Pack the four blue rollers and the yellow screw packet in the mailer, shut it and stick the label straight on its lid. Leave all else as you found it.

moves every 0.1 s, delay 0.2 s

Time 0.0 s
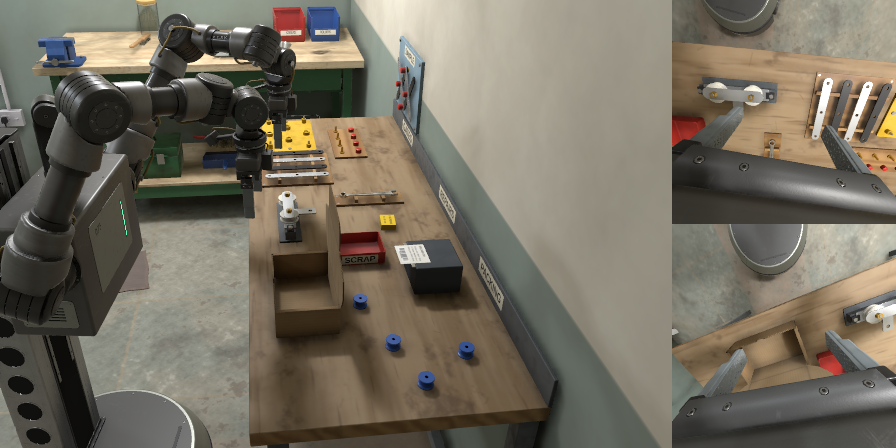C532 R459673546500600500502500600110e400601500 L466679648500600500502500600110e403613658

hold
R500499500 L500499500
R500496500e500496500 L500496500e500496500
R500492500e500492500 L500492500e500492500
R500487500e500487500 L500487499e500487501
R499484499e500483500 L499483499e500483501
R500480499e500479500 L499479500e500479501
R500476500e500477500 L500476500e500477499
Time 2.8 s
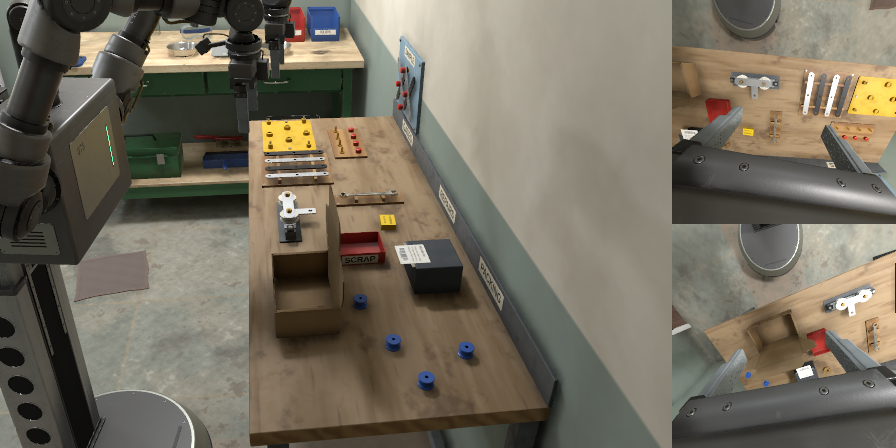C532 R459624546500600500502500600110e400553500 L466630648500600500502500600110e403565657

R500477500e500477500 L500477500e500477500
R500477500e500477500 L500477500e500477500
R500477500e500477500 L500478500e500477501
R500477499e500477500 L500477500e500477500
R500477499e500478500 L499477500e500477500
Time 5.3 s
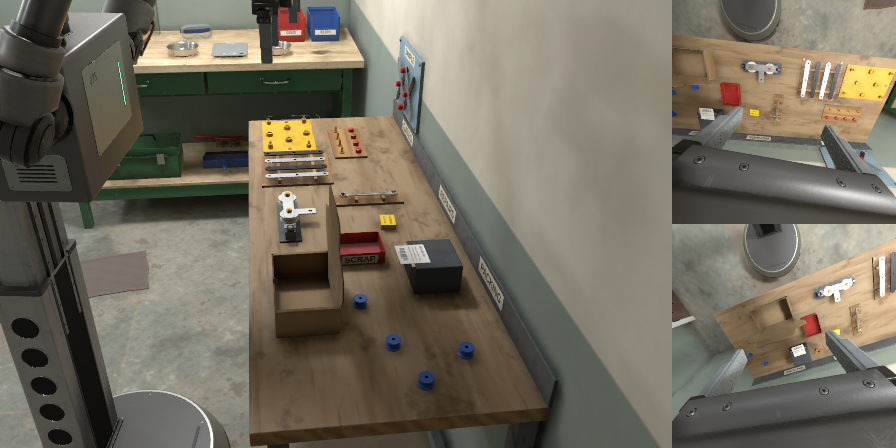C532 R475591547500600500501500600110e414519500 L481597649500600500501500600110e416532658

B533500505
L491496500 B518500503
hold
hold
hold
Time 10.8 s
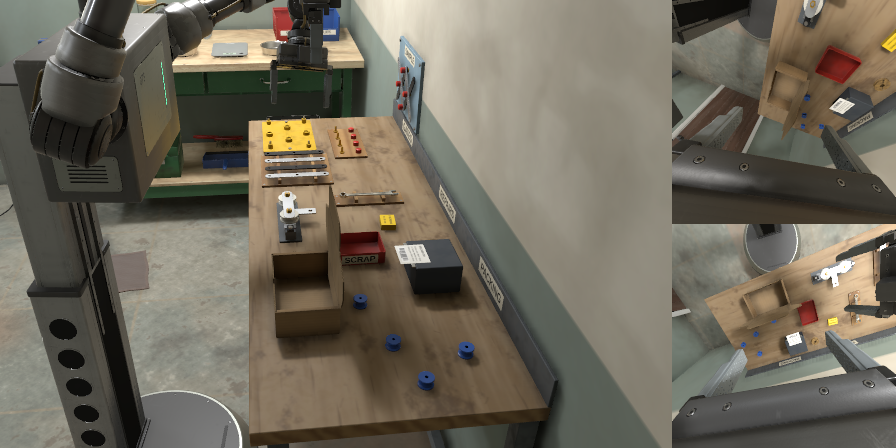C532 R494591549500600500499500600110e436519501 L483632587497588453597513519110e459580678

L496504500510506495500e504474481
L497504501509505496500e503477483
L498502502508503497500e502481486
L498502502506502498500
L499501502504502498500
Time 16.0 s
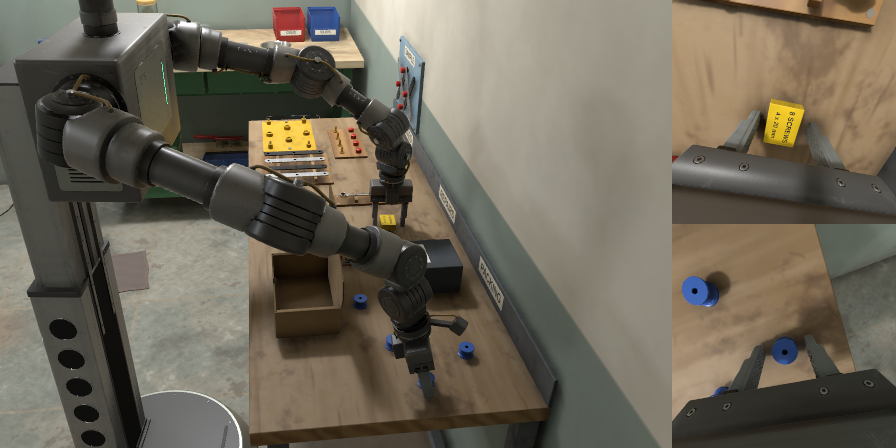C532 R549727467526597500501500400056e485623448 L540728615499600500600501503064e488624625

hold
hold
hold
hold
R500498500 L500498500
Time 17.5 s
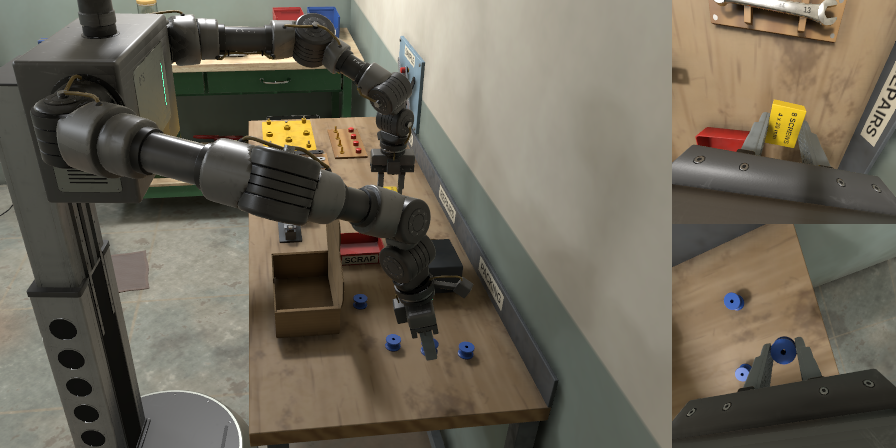C532 R549706467526597500501500400031e484607441 L540706615500600500600500503039e489607634

hold
hold
R486498503
R471496507500501500500
R455493510500502500500
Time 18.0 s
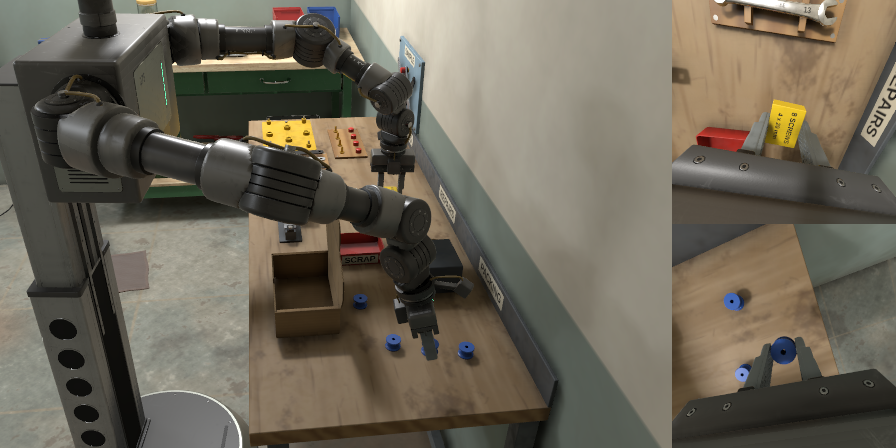C532 R549706467526597500501500400031e484607441 L540706615499600500600501503039e489607634

R444492512501503500500
R437492513e487489476
R436492515500502501500
R438492518500503501500
R439493522500503501500
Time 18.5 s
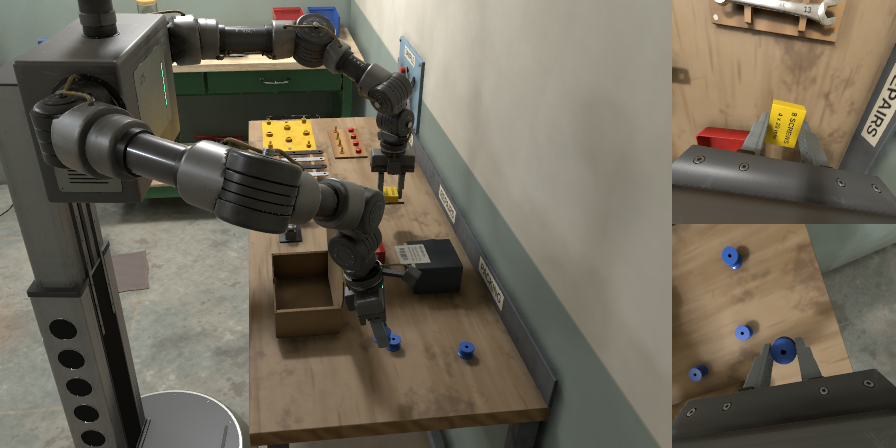C532 R524703472527596499497500400031e478603430 L540706615499600500600501503039e489607634

R443493530500503501500
R448493537500503501500e519494532
R456495546
R464498553500502501500
R474503559500503501500
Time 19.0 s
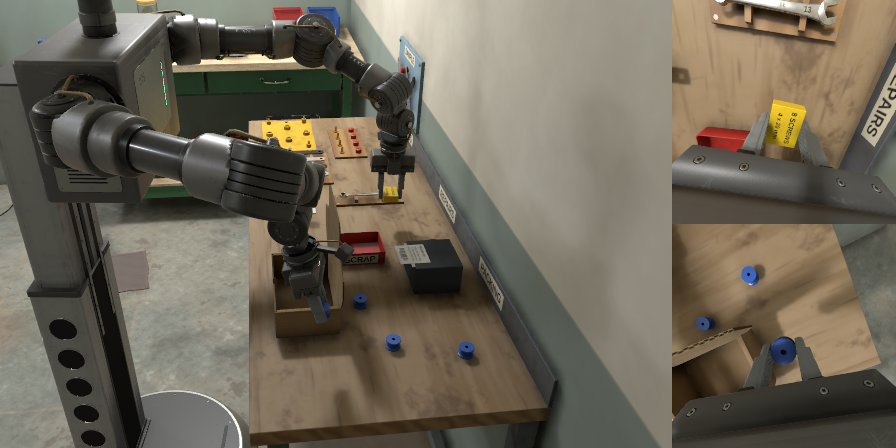C532 R496699486526596498492501400031e480600433 L540706614499600500600501503039e489607633

R483507562500503500500
R488512563500503500500e517509581
R490517559500503500500e508514574
R492529546
R495542532
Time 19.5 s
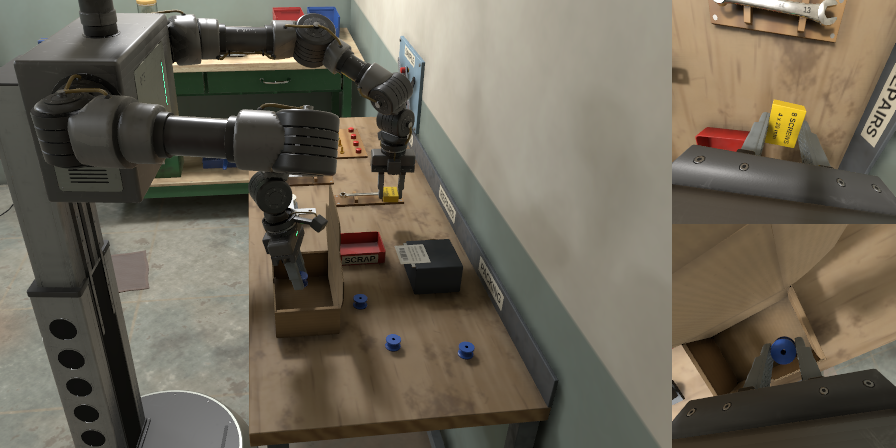C532 R486702515526597497488500401031e492603468 L540706615499600500600501503039e489607633

R498548515
R500545504
R500535499
R500523499
R499511499
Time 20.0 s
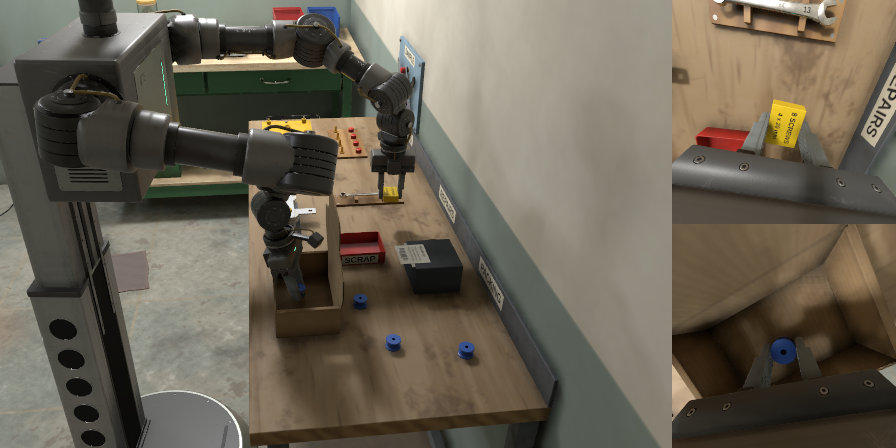C532 R484722526525597496486500401031e491620484 L540706615499600500600501503039e489607633

R500504500
hold
hold
hold
R499500500500501500510 L488497493500499500500
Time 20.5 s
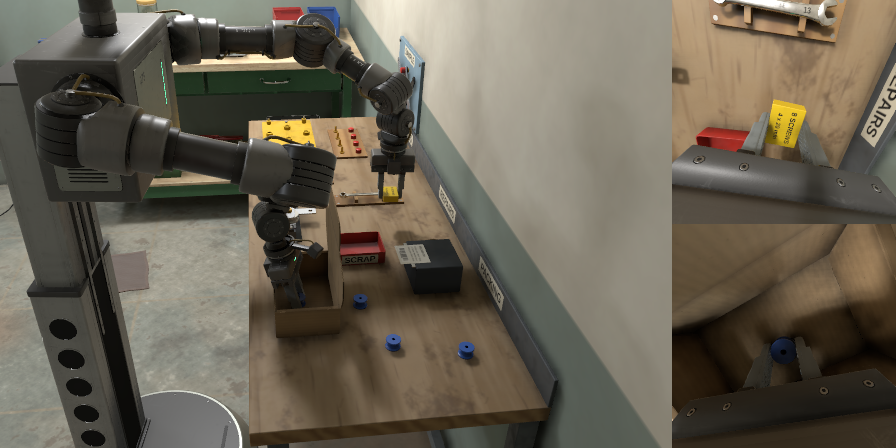C532 R484726526526597497487500401031e490625483 L540706615499600500600501503039e489607633

L476494486
L461491477500499500500
L452490471500499500500
L447488467500499500500
R500497499 L446488467500498500500
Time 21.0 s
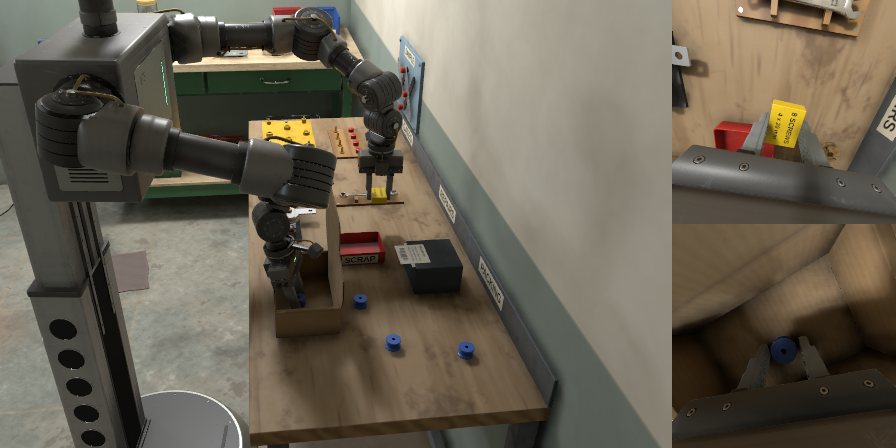C532 R484726526525597496486500401041e490625484 L529704608499600500600501504039e487605639

R500485499 L447489466
R501469500e505474502 L448489465500498501500e502494493
R501452499e506460502 L450490461e507494482
R501445495500499500515e506445500 L452490457500499501500
R503453480500499499500 L456491452500499500500
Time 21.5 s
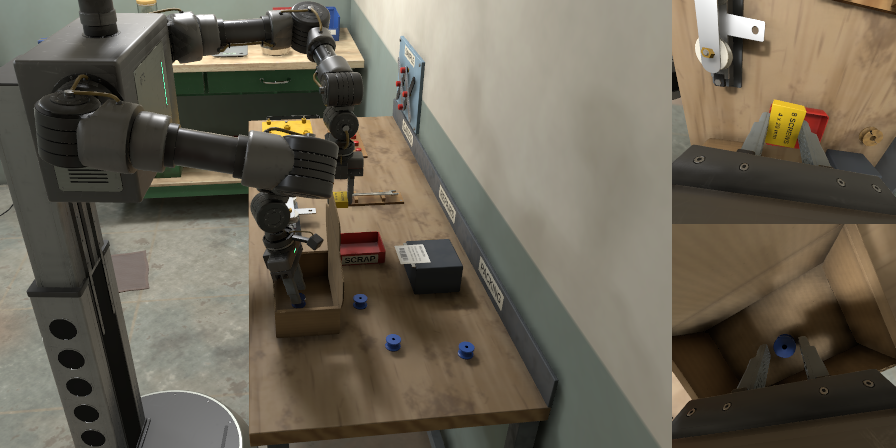C532 R484719526526597497486500401041e491621484 L504698592500600500600500507039e486602643

R506470463499499499500 L461492450500498500500e511493455
R509485447499499499500 L465494446e510488445
R512493437500498498500 L469495444500498501500e507492441
R514496432500498497500 L474500442e504499439
R515497432499498497500 L481506443500498501500e501508442
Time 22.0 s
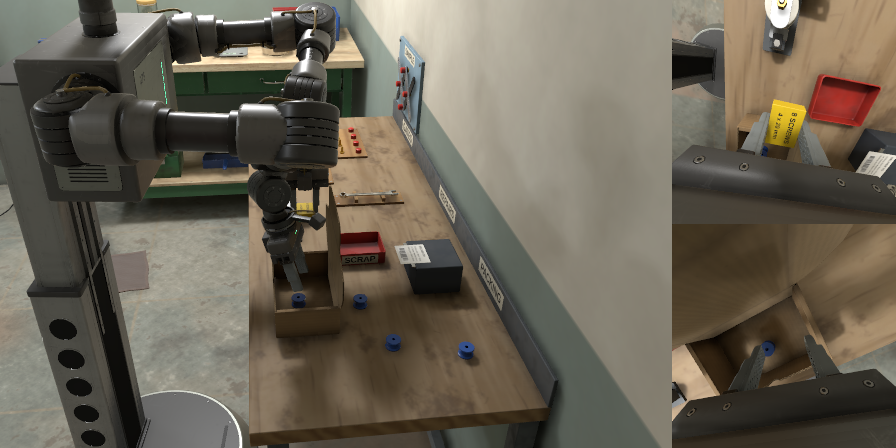C532 R487701511527596496488500401056e492602472 L484694568500600500600500509039e491599624

R523496437499498497500 L495519448
R533497443499498498500 L507533457500499500500
R546498453500498497500 L511547472
R555499463500497497500e478498465 L508554487
R563500475500497497500 L504553497
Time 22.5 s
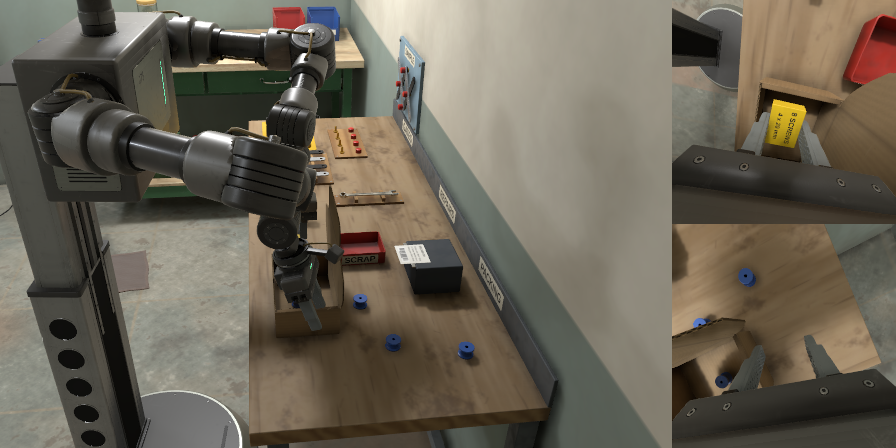C532 R498700480532595497491500400056e480600434 L480703542499600501599501512039e491604597

R567500487499497497500 L502546501
R566503501499498497500 L501534503
R566505512500498497500 L501524502499499500510
R565507521500498497500 L501512501
R564507526500497497500e525511548 L500504501500500500500
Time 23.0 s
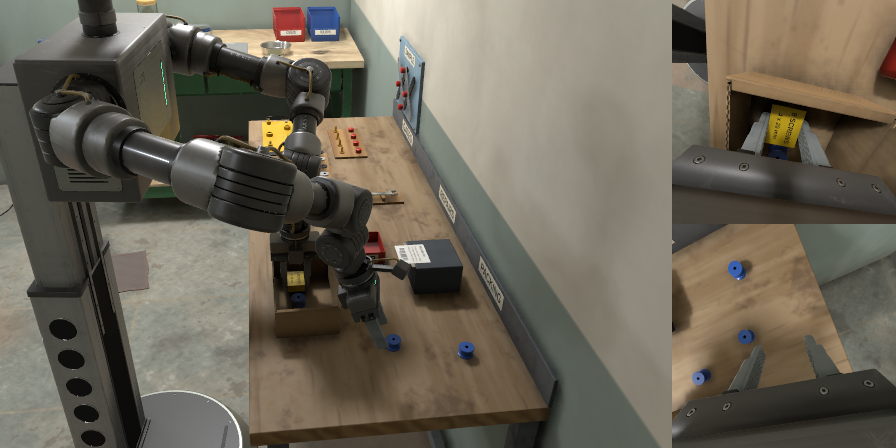C532 R530701472536593498495500400056e476601427 L481725540499600500599501512039e488622591

R563508529500497497500
R562509530500498497500
R556516528500498497500
R548525525500498497500 L500497500
R531531517 L500484500
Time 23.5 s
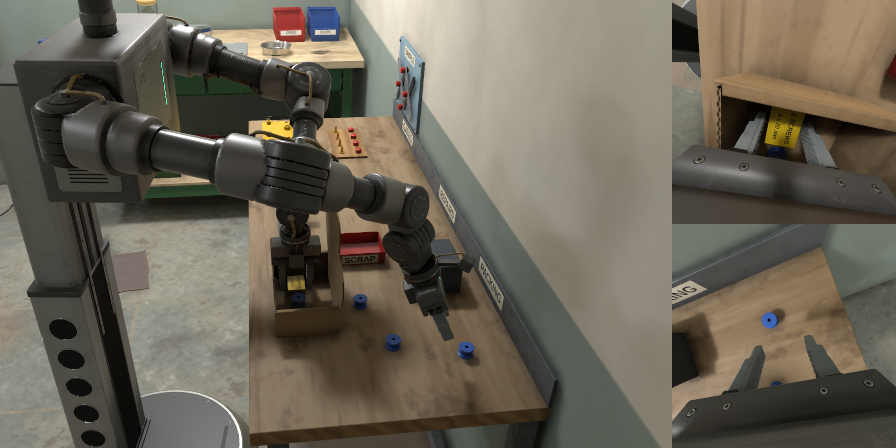C532 R561705483540592500499500400056e488608451 L481727541499600500599501512049e487625591

R515530511 L500468500
R504520505 L499451501
L497444505500501500507
R499501502 L495453519500506500500
L492471536500513500500
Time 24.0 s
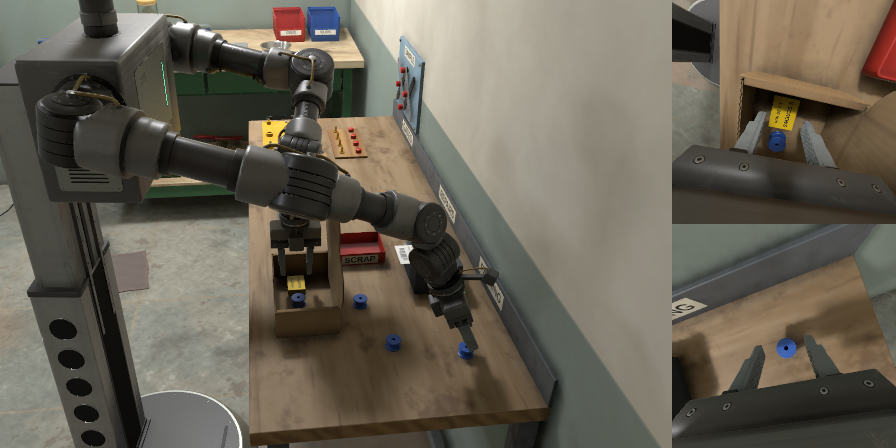C532 R573717488542591500501500400056e490624473 L482713541500600500599500512049e489617593

L488487554500519500500e505483545
L486496564500522500500
L484499568501523501500
L485499566501523501500
L487500554500519500500
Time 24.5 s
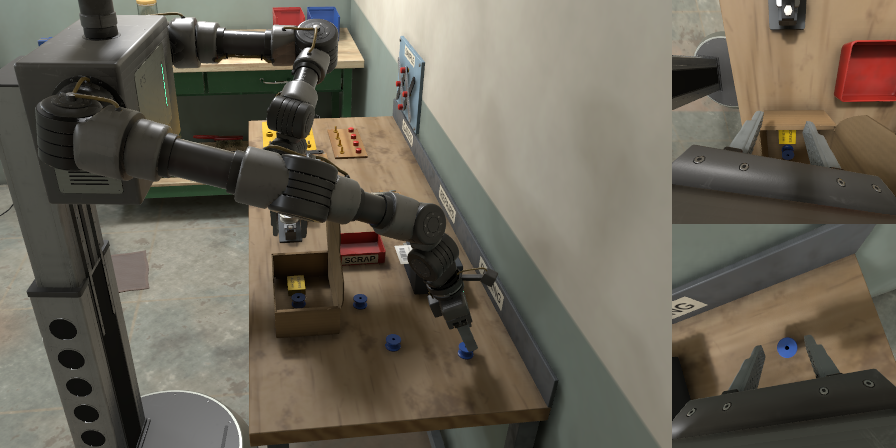C532 R573717489542591500501500400056e490625472 L476702563500600500599500485056e492605612

L490500541500514500500
L494500522501508501500
L498500508501503501500
hold
hold
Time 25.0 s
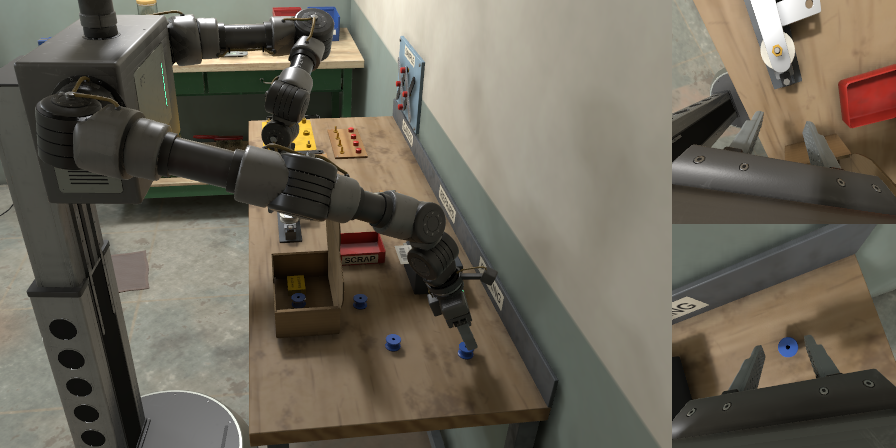C532 R572717489542591500501500400056e490624472 L471702584500600500592500461056e489605635

hold
R500510499
R500521498
R499527498
R500523498
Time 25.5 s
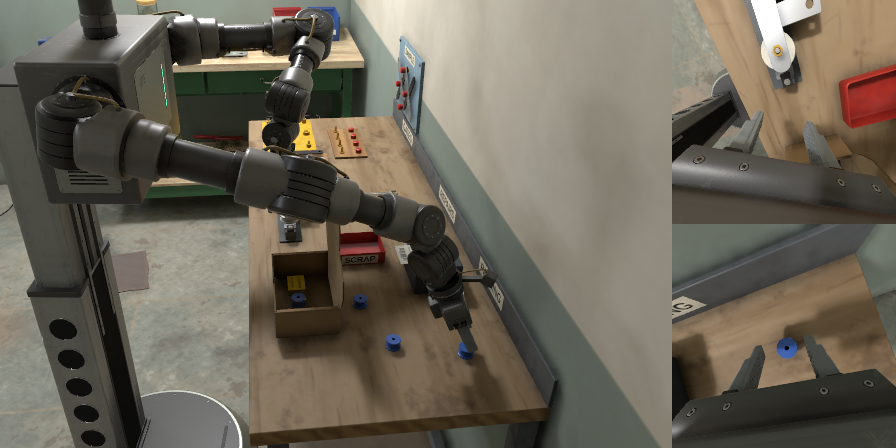C532 R573719488542591501501500400056e490625473 L471702584499600500592501461056e489605635

R500514499e494516517
hold
R500500500
R499501500500500500468
hold
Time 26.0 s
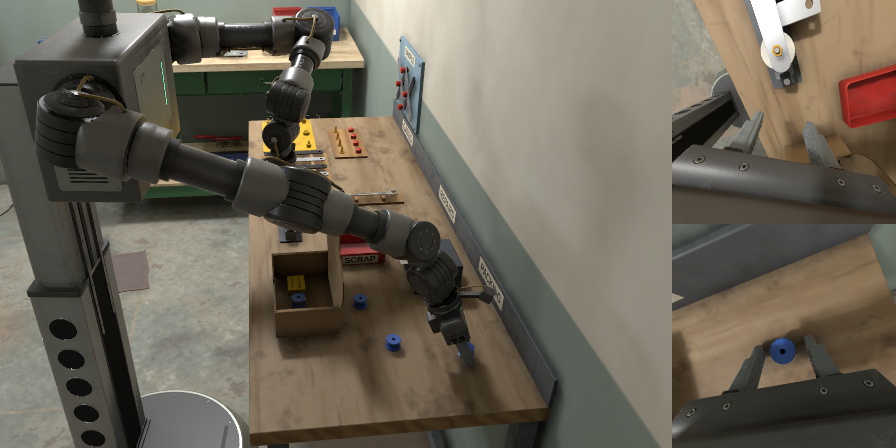C532 R572726488542591501501500400056e487635481 L472702584499600500592501461056e489604634

hold
hold
R500500501
hold
R500498500
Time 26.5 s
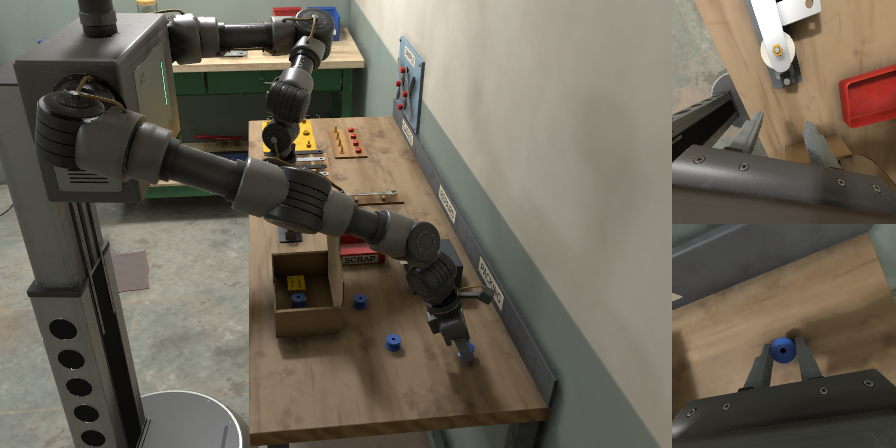C532 R572727488542591501501500400031e487635481 L472702584499600500592501461056e489604634

R500489500500500500504
R500477499
R500462499
R499454500
R499458501
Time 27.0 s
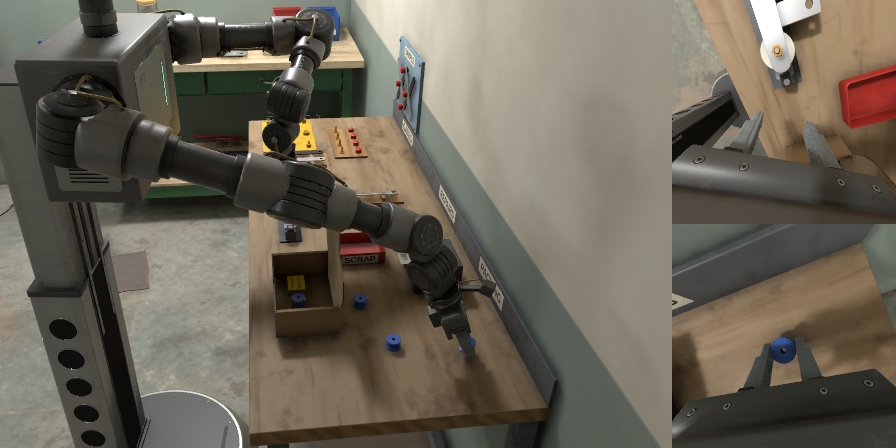C532 R573721488542591500501500400031e489630477 L472702584499600500592501461056e489604635

R499470500
R500484500
hold
hold
hold
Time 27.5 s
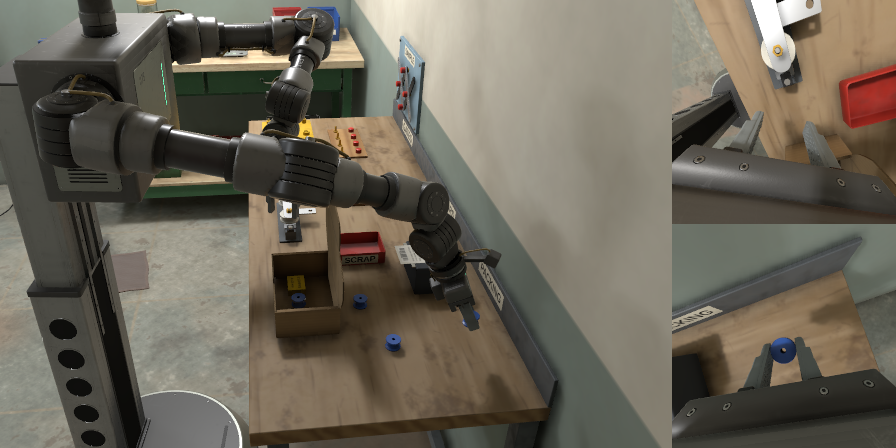C532 R572706488542591501501500400031e491615467 L471702584499600500592501461056e489604635

hold
R487496497500502500500
R472492494500505500500
R456487489500508500500
R445485486500509500500
R439482485500510500500
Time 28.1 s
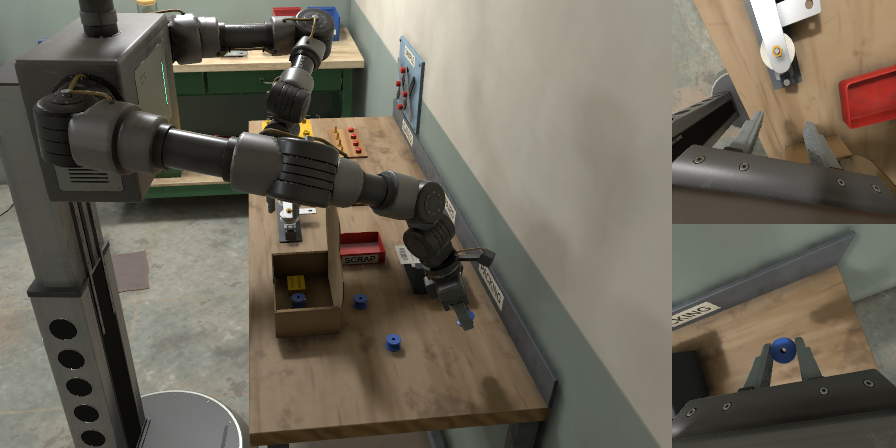C532 R568705487542591499498500400031e490612461 L472702584499600500592501461056e489604635

R437482485500510500500
R438483486500511501500e487481469
R439484486500511501500
R438485487500511501500
R436487489500511501500
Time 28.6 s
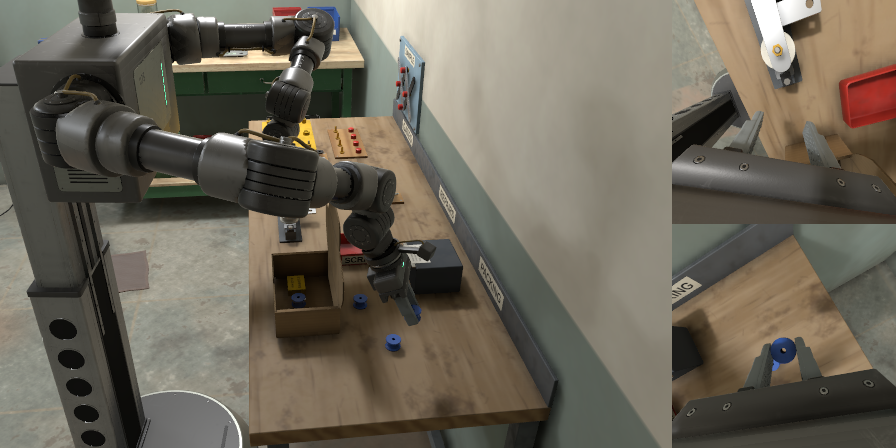C532 R539696480542590492481500402031e483603439 L471702584499600500592501461056e489605635

R436490495500511501500e499485500
R439494502500512501500e509480520
R450501519499512501500e522480549
R464509534499513501500e529486574
R479516549499512501500e528496588
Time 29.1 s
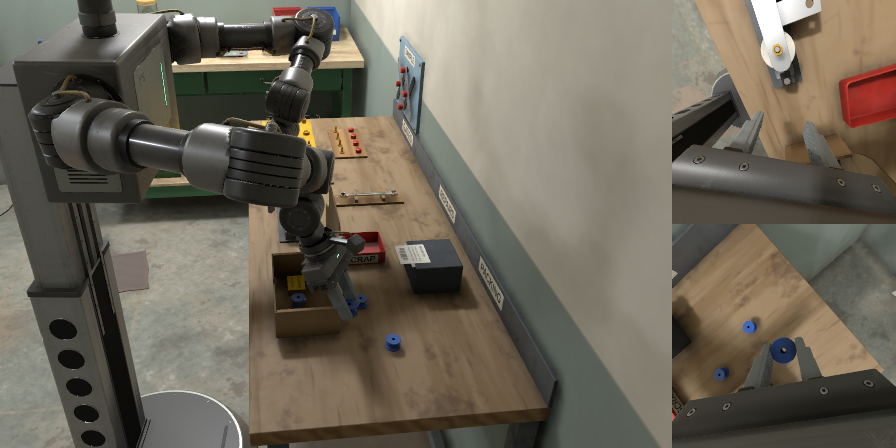C532 R509691476540590486463501407031e481595435 L471702583499600500592501461056e489604635

R490520556499512501500e521503592
R494524559500511501500e512513586
R496527557500511500500
R495539545500508500500
R497548532500505500500
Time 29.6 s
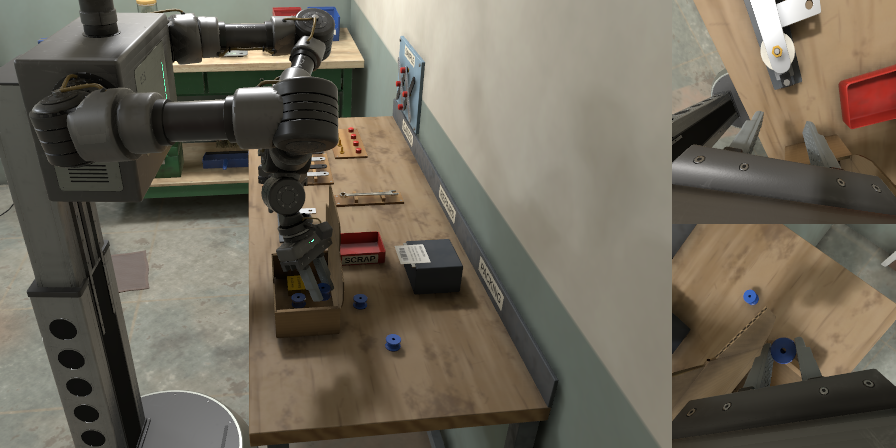C532 R498698499535591477445500416031e492594475 L472702584499600500592501461056e489604634

R499551516501502500500
R500546505
R500535499e496533498
R499523498500500500510e497522497
R500511499
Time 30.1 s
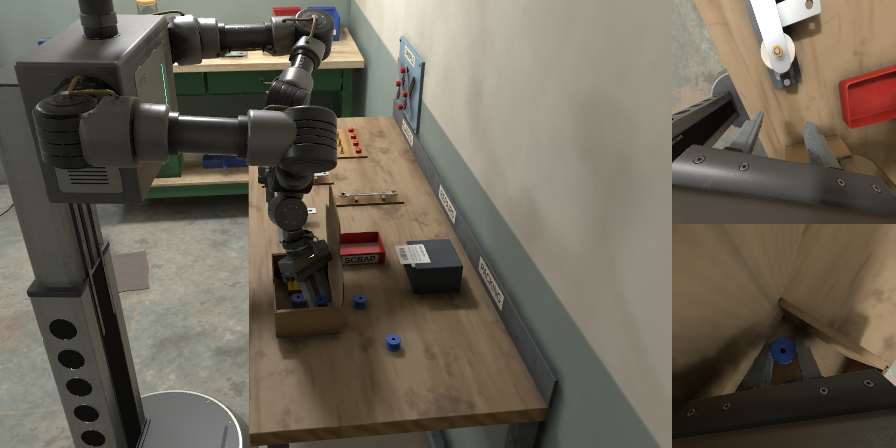C532 R497720513533591474438500421031e491614492 L472702584499600500592501461056e489605635

R500504500
hold
R500498500
R500484499
R500468499
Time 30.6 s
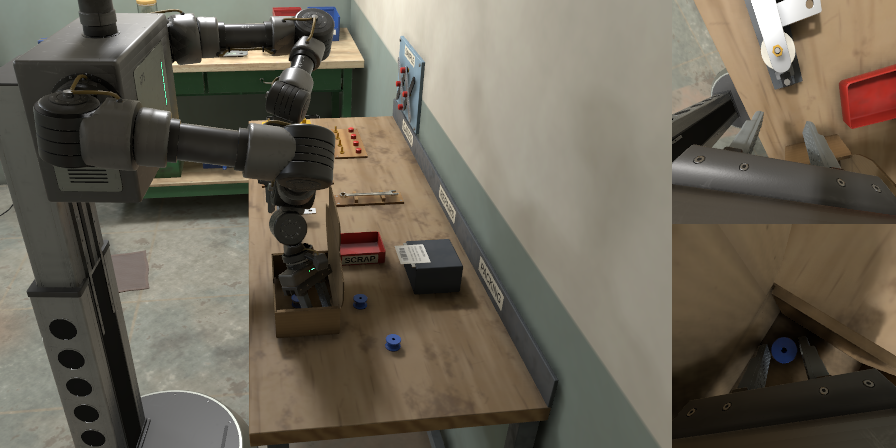C532 R497726513533591474438500421041e490620492 L472702584499600500592501461056e489605635

R499452499e505460496
R497447496500500500515e503445500 Le501500500
R490457483501500501500e502451489
R481473468503501503500e501467470
R472490453504502506500
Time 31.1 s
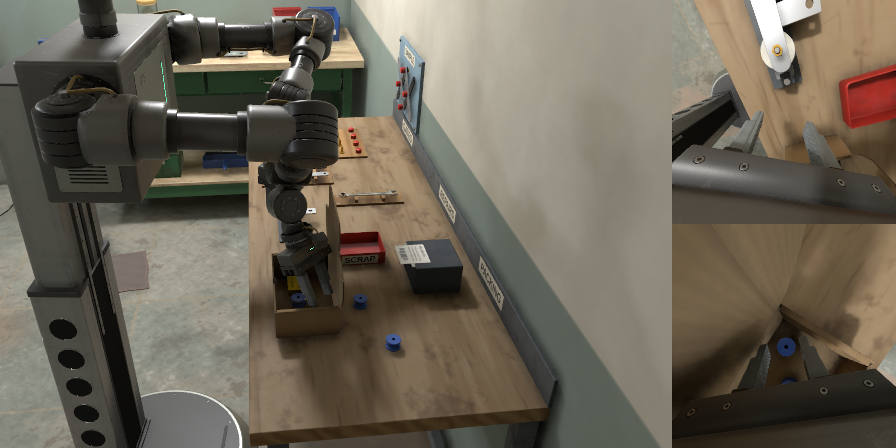C532 R497710512533591474438500421041e492605491 L472702584499600500592501461056e489605635

R468498444505502507500
R473499440505502507500
R483500440505503507500e482502408
R506498445505503507500e471502402
R530496454506502507500e464505410
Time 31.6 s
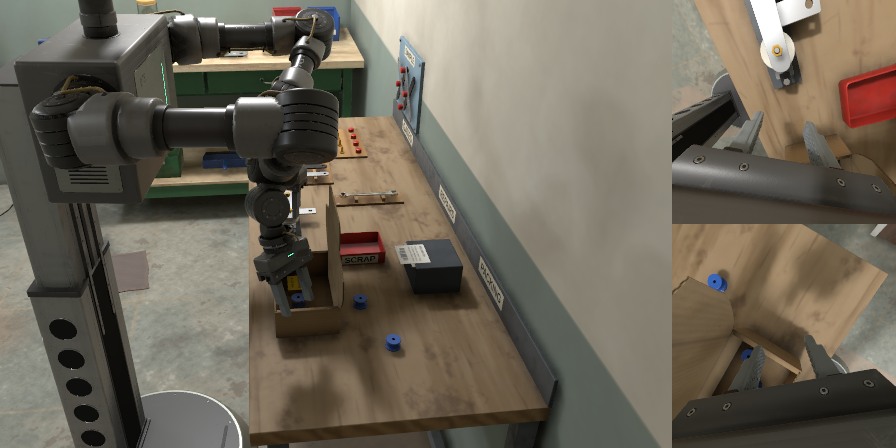C532 R485703490525595480437500423056e491597466 L472702584499600500592501461056e489604635

R549497472506502507500e471505440
R558500492506503507500
R562503515506502506500
R560504531505502506500
R557506539505502506500
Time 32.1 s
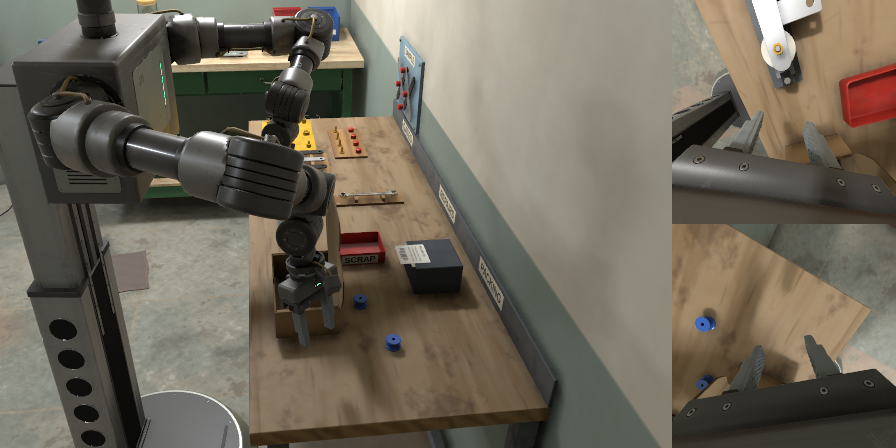C532 R499702472512599489433500426056e479599432 L471702583499600501592501461056e489605635

R555509539505502505500
R550517534505502504500
R542526528505502504500
R526532518
R513532510
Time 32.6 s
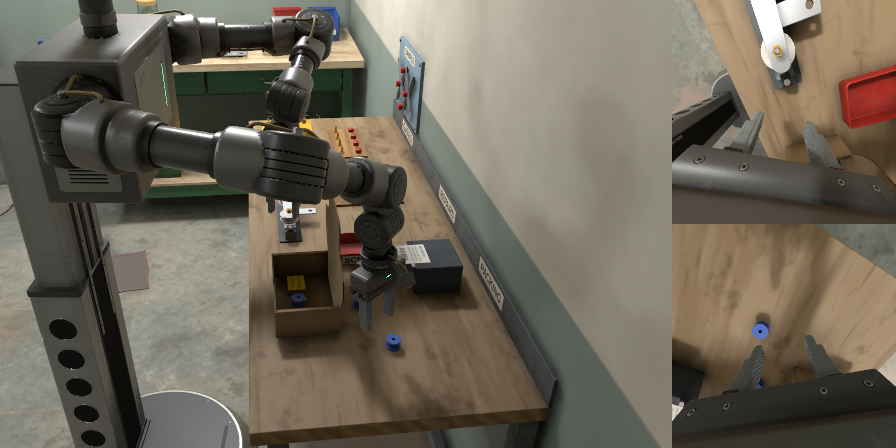C532 R527706488502600498430500428056e488606453 L472702584499600500592501461056e489604635

R503521504
R500509501
hold
hold
hold
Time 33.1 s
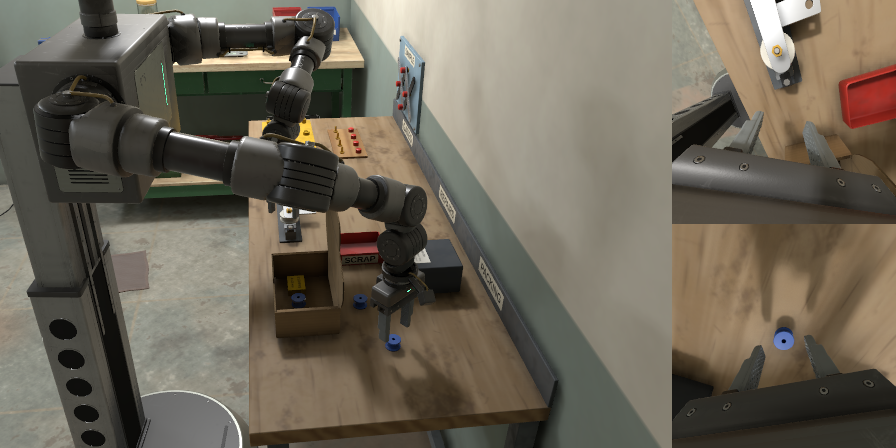C532 R535718493500600500430500429056e490616464 L472702584499600500592501461056e489604635

R500511501
R499521502
R498526501
R500522500
R500514500
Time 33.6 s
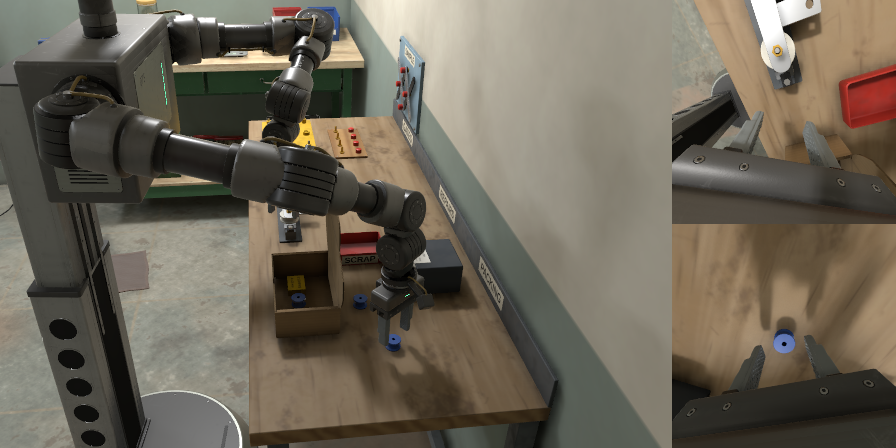C532 R534722493500600500430500429056e490619466 L472702584499600500592501461056e489605635

hold
hold
R500500500500500500468
hold
hold
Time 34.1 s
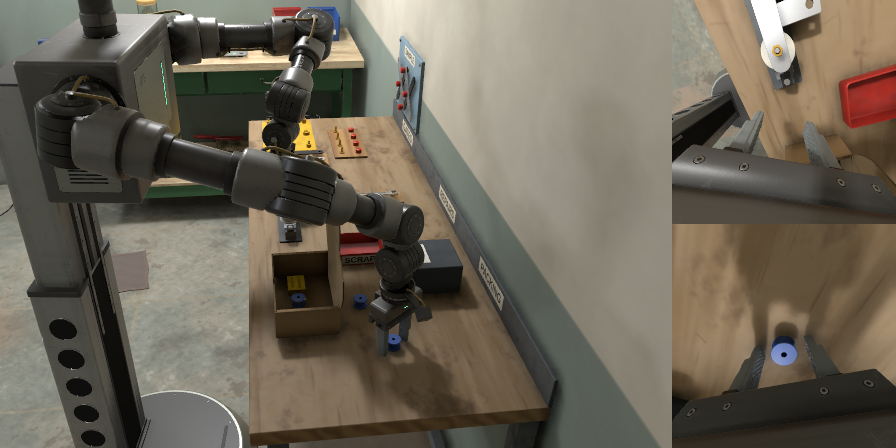C532 R534728493500600500430500429056e490623468 L472702584499600500592501461056e489605635

hold
hold
hold
R500498500
R500488500e501486497
R500475500e502476492
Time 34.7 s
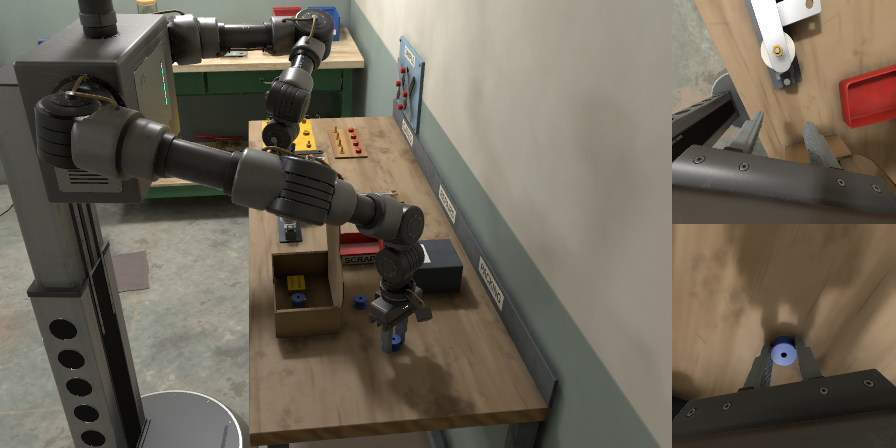C532 R535728493500600500430500429031e490623468 L472702584499600500592501461056e489605635

R500460500e503470487
R499453500e502468485
R500457500e501470489
R500469500
R500484500
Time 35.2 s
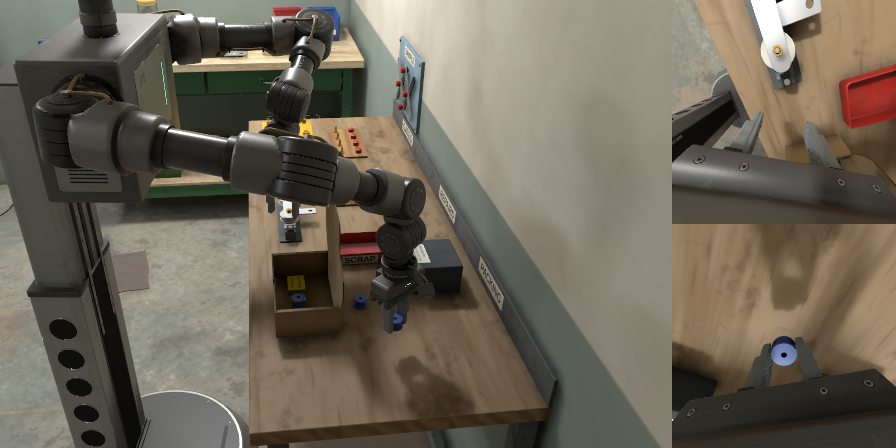C532 R535712493500600500430500429031e491613464 L472702584499600500592501461056e489605635

R500493500
hold
hold
hold
R487496493500499500500
R473492484
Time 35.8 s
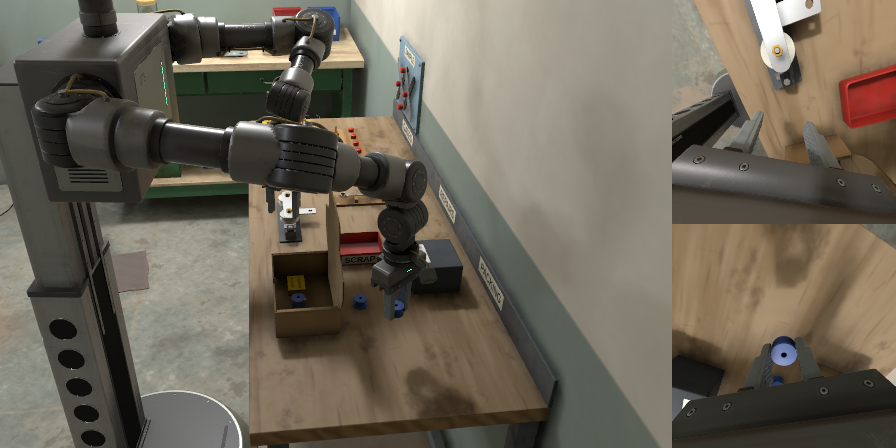C532 R535706493500600500430500429031e491606462 L472702584499600500592501461056e489604635

R458487474500498500500
R448485468500497500500
R442483467500497500500e476482445
R441483473501497500500e474483450
R443484493500497501500
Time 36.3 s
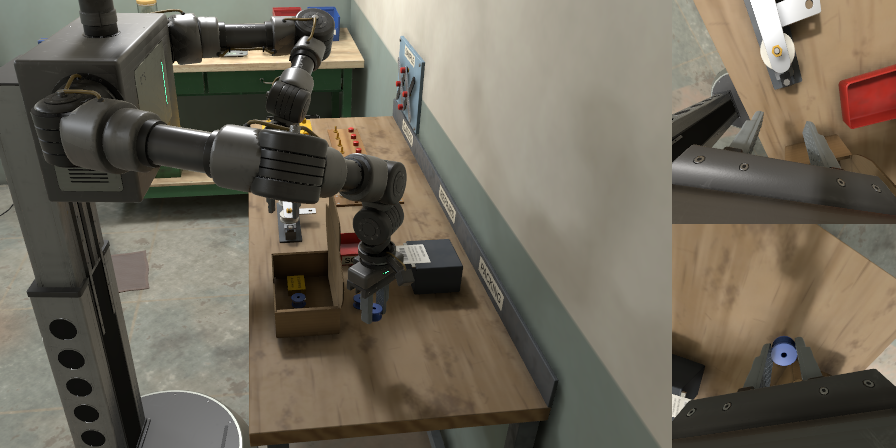C532 R520702485500600500432500427031e486602444 L472702584499600500592501461056e489604635

R447488515500497502500
R455493538500497501500
R463502553500497501500
R474513561500497501500e527511555
R484524560500497501500
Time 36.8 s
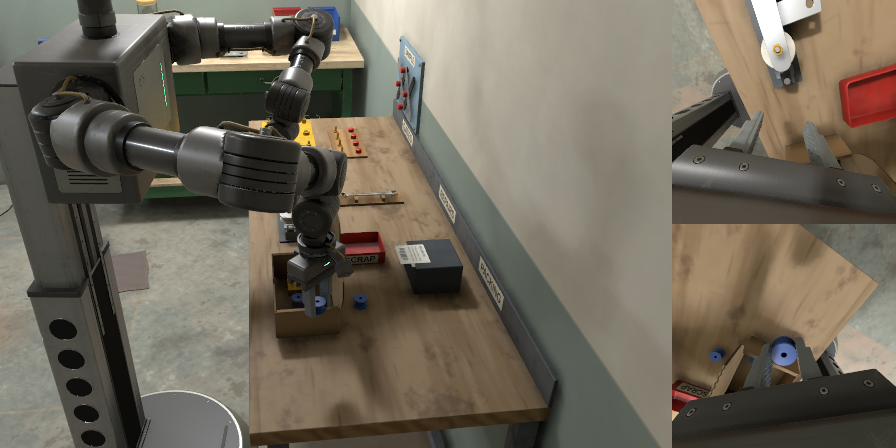C532 R494695484501600500435501424031e480597433 L471702584499600500592501461056e489604635

R490539550
R493552536
R497555519500499499500
R499552506
R500539499
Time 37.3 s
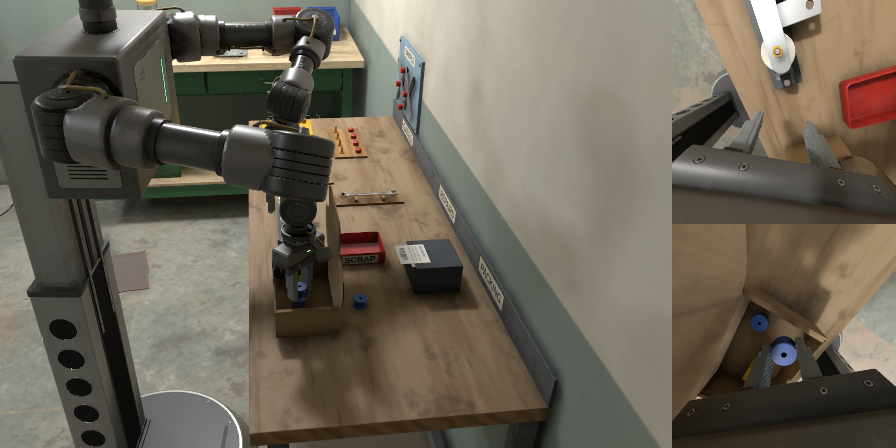C532 R485709510499600500438499421031e490609458 L472702584499600500592501461056e489604634

R500526499501500499510e498518502
R500513500
R501504500500500500500
hold
R500498500
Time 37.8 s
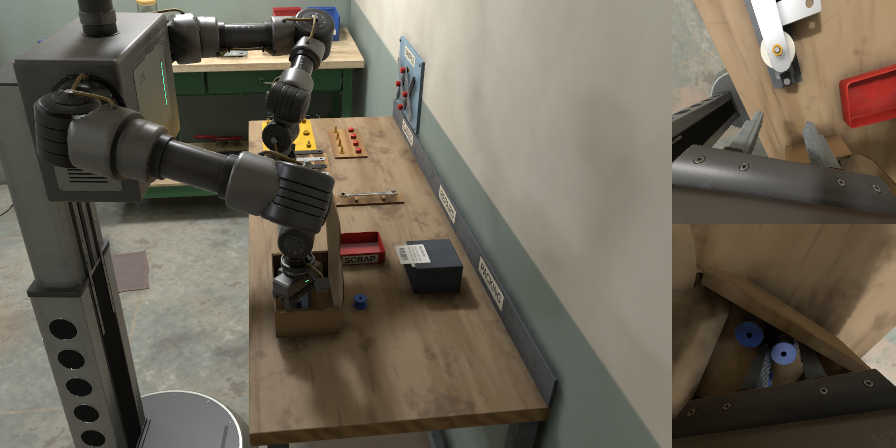C532 R485727512500600500439500421042e489623462 L471702584499600500592501461056e489605634

R499486500
R500471500
R500454499
R501444498500500500515
R503439490501500501500e499451482
